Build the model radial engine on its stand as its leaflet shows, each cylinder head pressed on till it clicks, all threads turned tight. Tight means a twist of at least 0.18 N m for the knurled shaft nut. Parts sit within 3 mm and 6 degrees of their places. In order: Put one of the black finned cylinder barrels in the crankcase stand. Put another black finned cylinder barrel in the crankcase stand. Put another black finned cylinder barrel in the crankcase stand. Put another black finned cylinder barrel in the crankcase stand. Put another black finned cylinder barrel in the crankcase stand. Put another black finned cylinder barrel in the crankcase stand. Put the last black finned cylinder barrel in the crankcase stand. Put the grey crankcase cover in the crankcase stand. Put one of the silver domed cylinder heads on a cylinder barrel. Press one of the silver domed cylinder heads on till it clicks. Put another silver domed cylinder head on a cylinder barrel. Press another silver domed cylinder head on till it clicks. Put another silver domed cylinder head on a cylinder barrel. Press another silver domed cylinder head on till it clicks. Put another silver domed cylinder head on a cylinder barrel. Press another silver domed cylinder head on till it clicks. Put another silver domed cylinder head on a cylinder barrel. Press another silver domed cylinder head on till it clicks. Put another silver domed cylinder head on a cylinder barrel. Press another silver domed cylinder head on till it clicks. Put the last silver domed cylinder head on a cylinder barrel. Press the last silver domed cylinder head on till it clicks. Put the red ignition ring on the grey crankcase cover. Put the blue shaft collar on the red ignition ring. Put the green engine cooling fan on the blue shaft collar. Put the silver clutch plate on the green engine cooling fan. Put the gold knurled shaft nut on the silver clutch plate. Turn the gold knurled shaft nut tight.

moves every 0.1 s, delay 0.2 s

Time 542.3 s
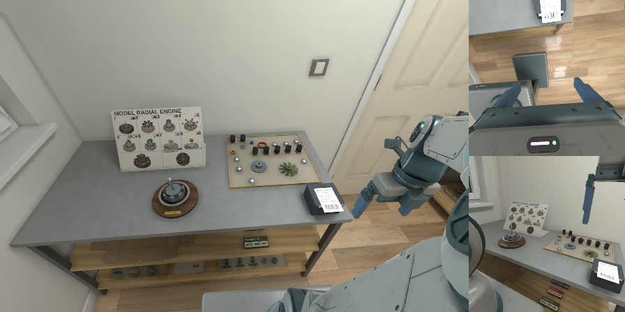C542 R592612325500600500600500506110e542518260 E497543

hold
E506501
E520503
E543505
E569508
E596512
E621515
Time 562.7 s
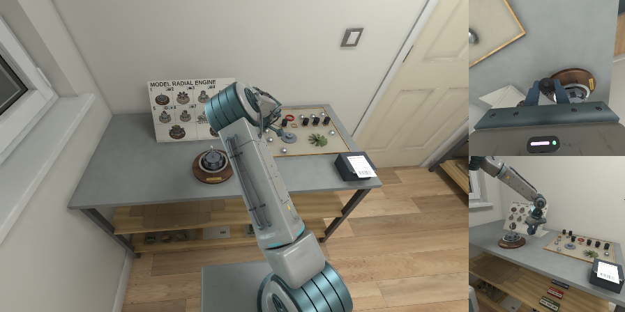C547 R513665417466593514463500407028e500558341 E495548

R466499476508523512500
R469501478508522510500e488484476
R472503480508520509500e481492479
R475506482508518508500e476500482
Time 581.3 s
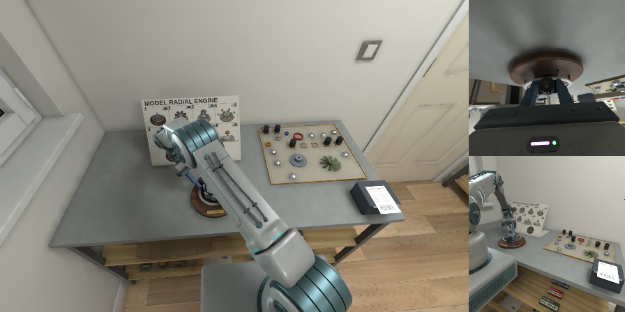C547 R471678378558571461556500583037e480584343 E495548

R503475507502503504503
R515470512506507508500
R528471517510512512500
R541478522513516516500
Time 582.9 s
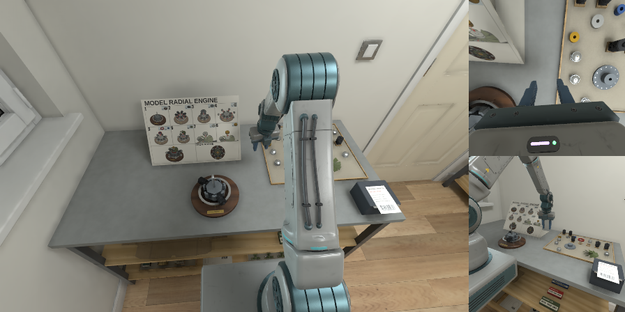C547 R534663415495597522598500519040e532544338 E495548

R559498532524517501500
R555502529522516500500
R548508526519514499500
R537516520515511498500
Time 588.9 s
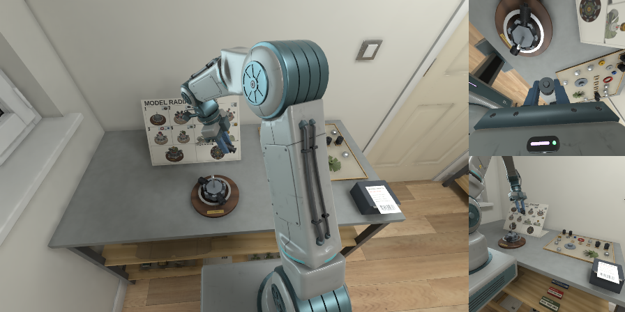C547 R494632382539592493520500598028e519534324 E495548

R463507477500480484500
R471516483501484488500
R483528490501490493500
R489535494501493496500
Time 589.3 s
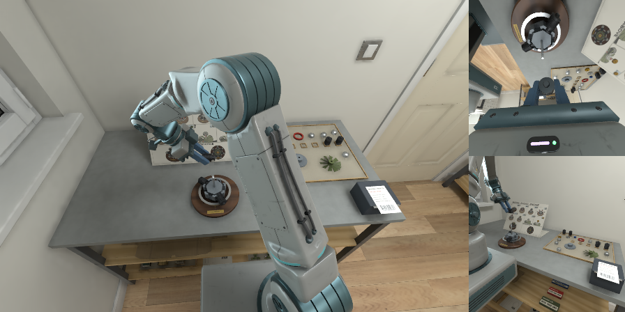C547 R478634371560579507488500599028e504538322 E495548

R492538496501495497500
R493539496501496497500
R493539497501496497500
R493539497501496497500
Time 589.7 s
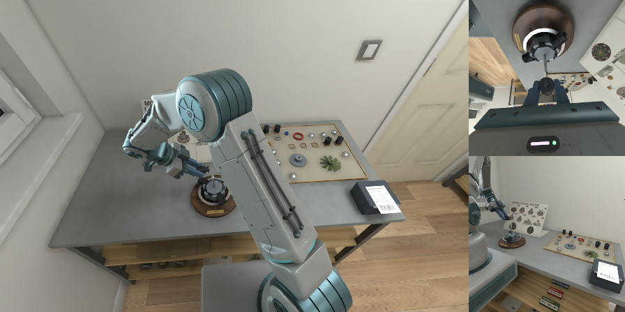C547 R473648368565575514478500598028e494545324 E495548

R493537496501496498500
R493534496501496498500
R495526498500497499500
R497517499500498499500
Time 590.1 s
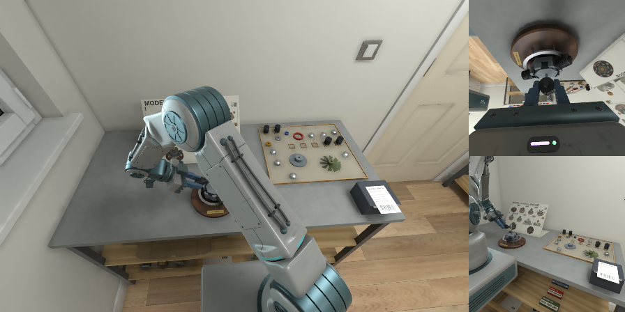C547 R470665366567571520472500596028e484557329 E495548

R499508499
hold
hold
hold
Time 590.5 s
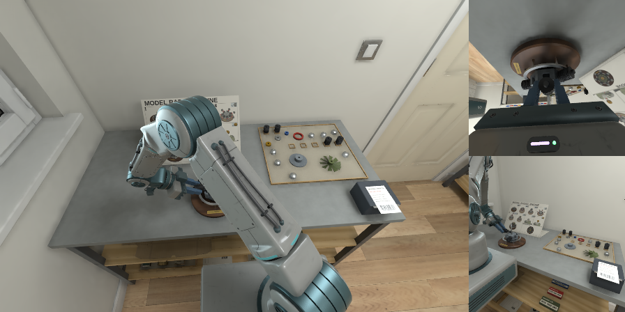C547 R469670366568571521470500596028e481560329 E495548

hold
R500500500
R500502500
R500504500500500501500
R500506500
R500506499
R500506499
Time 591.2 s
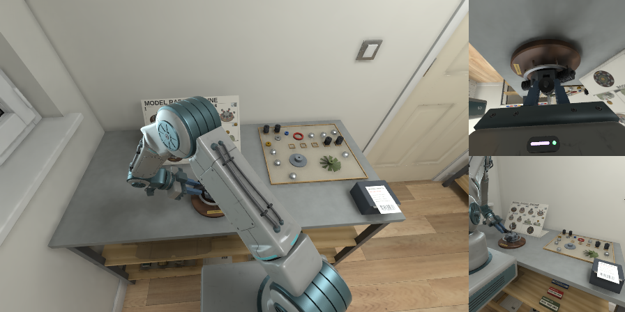C547 R469671366567571521471500596028e481561330 E495548

R500505500
R501506500
R500506500
R500506500
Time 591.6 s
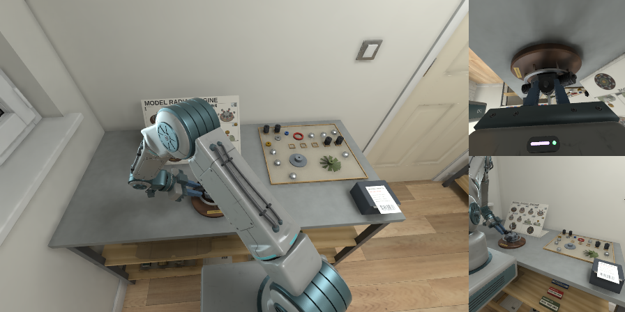C547 R469673366567571521471500596028e480562330 E495548

R500506500
R500506500
R500505500
R500504500
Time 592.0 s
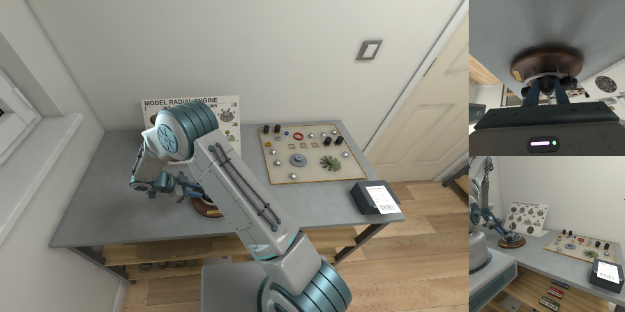C547 R469676366567571521471500596028e479564331 E495548

R500503499
R500502499
hold
hold
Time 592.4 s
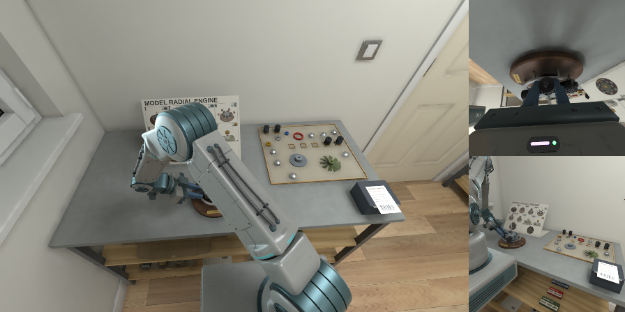C547 R469678366567571521471500596028e479565331 E495548

R501500500499500500510
R500500500500500500509
hold
R499497500
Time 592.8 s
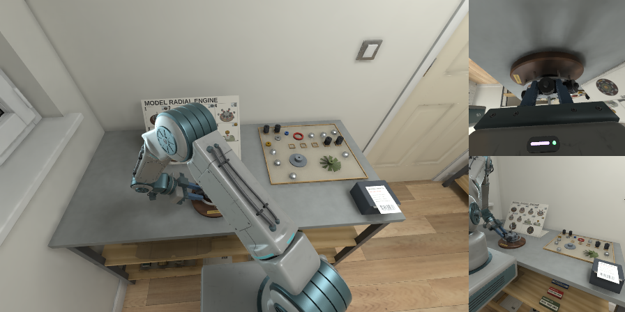C547 R469678366567571520471501596038e479565331 E495548

R499493500
R499483500499502501500
R500472500499504503503
R507461502499509506500
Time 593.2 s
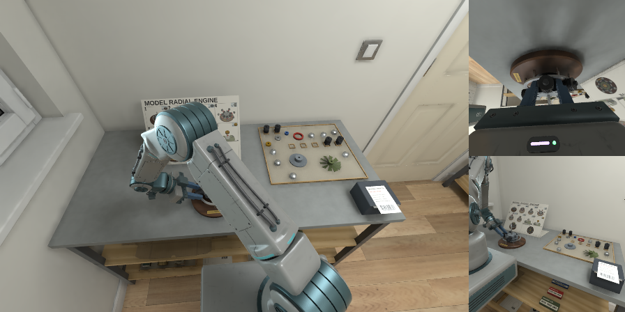C547 R469675366567572520471500596037e480563331 E495548

R517455505498515510500
R527455509498520513500
R534459513498523515500
R540470516499524516500
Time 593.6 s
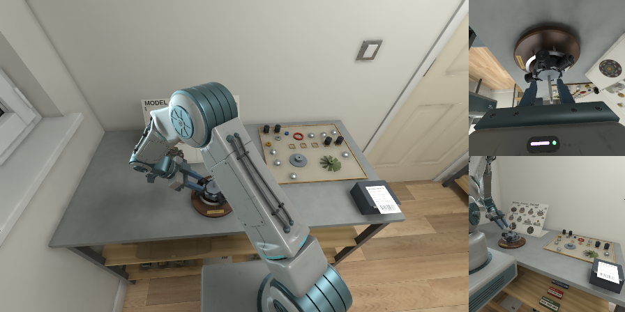C547 R474658368559580506490499599040e493549329 E495548

R545482520501523516500
R551493522502523515500
R553499525503523515500
R554501526505522514500
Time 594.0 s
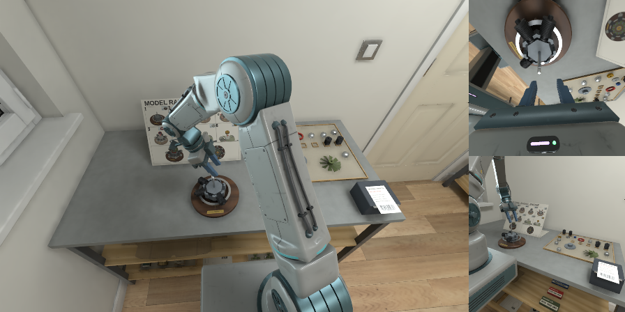C547 R489649374542590492519500598040e509540328 E495548

R554501527506522514500
R554501527507522513500
R554501528508523513500
R554501528509522512500
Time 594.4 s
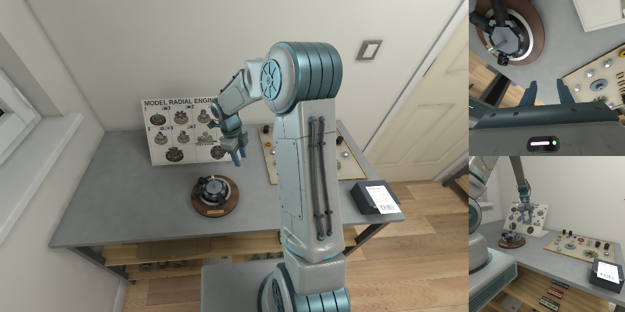C547 R512649385519597489550500587040e526536329 E495548

R555500529511522511500
R555500530512522511500
R555500530512523510500
R556500530512522509500
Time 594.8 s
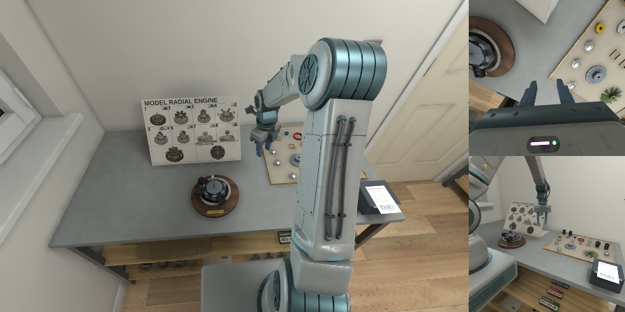C547 R537650399499600502577500563040e544535328 E495548

R556499530513522507500
R557499531514522506500
R557499531515522505500
R558499532515523504500
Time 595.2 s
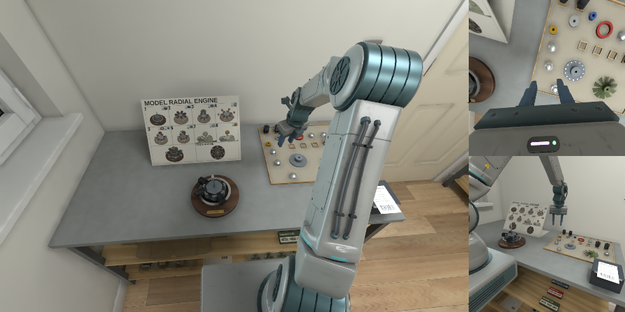C547 R557649410492598519592500539040e554537328 E495548

R558498531516523503500
R559498531516522502500
R560498531516522500500
R559499531515522499500
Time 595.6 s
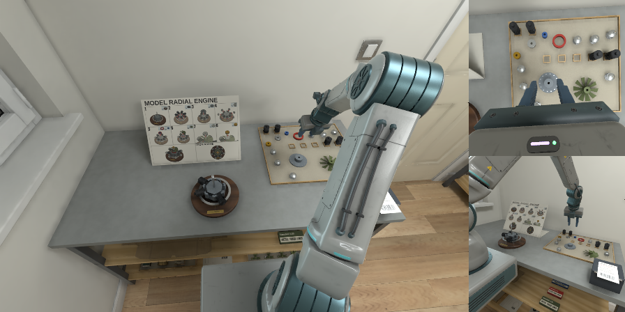C547 R582649422497591541600500508040e564541329 E495548

R555501529515521498500
R547508524513518498500
R535518518510515497500
R524527513507511497500
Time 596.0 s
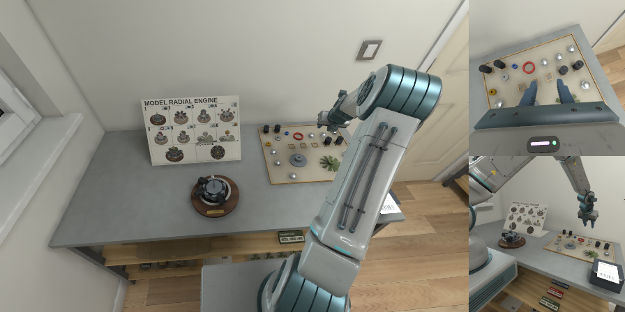C547 R606649434513581557597500477040e571548333 E495548

R516533510506509498500
R513536507505507498500
R511536506505506498500
R508528505504505498500
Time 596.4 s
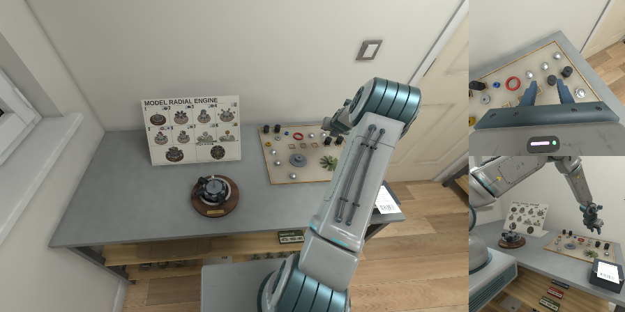C547 R617663439526574562592500461040e574560342 E495548

R507519503503504499500
R503510502
R501505501500501500500
hold
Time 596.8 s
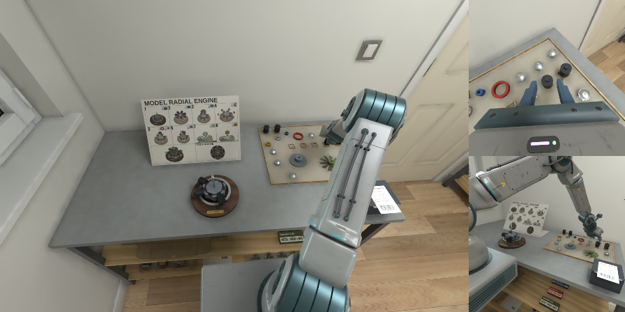C547 R620671440531571564590500456040e576566345 E495548

hold
hold
R501503501
R502508504
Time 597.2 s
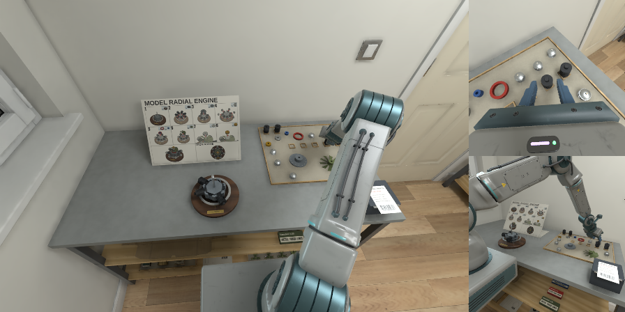C547 R620672440531571563590500456040e575567346 E495548

R503515507
R504519509
R504519510
R504516509
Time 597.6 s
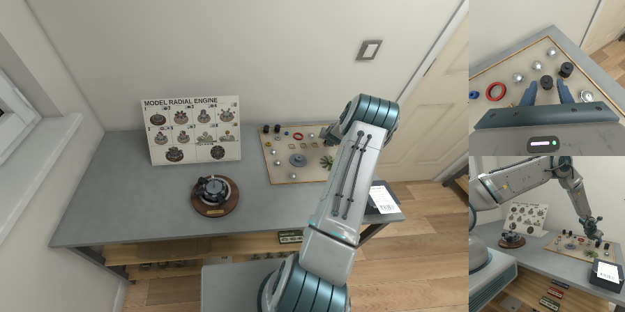C547 R621676442531571563590500456040e576570347 E495548

R503511507
R502507504
hold
hold
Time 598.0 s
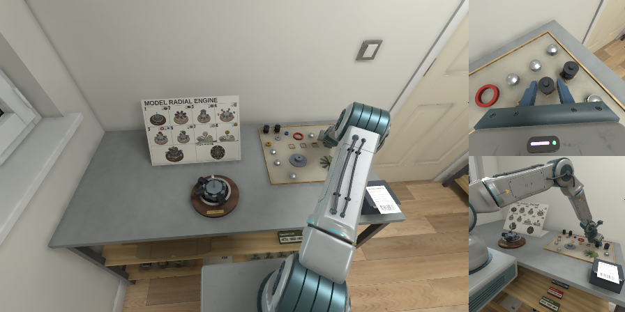C547 R622682446531571563590500456040e577578351 E495548

hold
R500500500500500500460
hold
hold
hold
